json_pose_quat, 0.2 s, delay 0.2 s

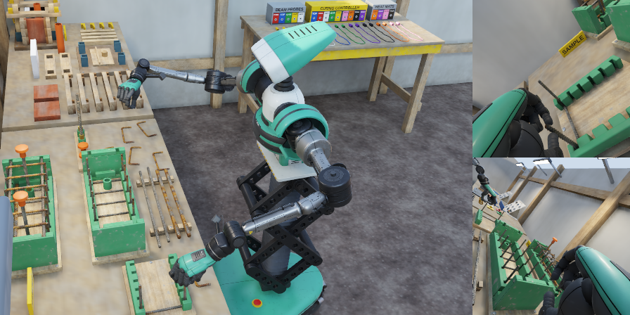R 577 -301 239, 25 51 -82, 37 73 57, 9, tips 18 30 106, 18 64 108, 6 43 74, -10 40 66, -21 39 60. L 494 561 122, 18 2 -98, -98 -6 -19, 5, tips 18 -31 106, 18 -59 108, 6 -43 74, -10 -40 66, -21 -39 59. Base. Camera 696 1618 1284, -25 -80 -55, -97 25 7
{"right": {"position": [0.577, -0.301, 0.239], "rotation": [0.068, 0.219, 0.928, 0.292], "gripper": 0.009, "thumb": [0.018, 0.030, 0.106], "index": [0.018, 0.064, 0.108], "middle": [0.006, 0.043, 0.074], "ring": [-0.010, 0.040, 0.066], "little": [-0.021, 0.039, 0.060]}, "left": {"position": [0.494, 0.561, 0.122], "rotation": [0.072, -0.725, 0.682, -0.059], "gripper": 0.005, "thumb": [0.018, -0.031, 0.106], "index": [0.018, -0.059, 0.108], "middle": [0.006, -0.043, 0.074], "ring": [-0.010, -0.040, 0.066], "little": [-0.021, -0.039, 0.059]}, "base": [0.000, 0.000, 0.000]}

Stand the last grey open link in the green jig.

{"right": {"position": [0.578, -0.301, 0.239], "index": [0.018, 0.064, 0.107]}, "left": {"position": [0.494, 0.562, 0.119], "rotation": [0.073, -0.725, 0.682, -0.059], "gripper": 0.000, "thumb": [0.018, -0.038, 0.106], "index": [0.019, -0.053, 0.107], "little": [-0.021, -0.039, 0.060]}}
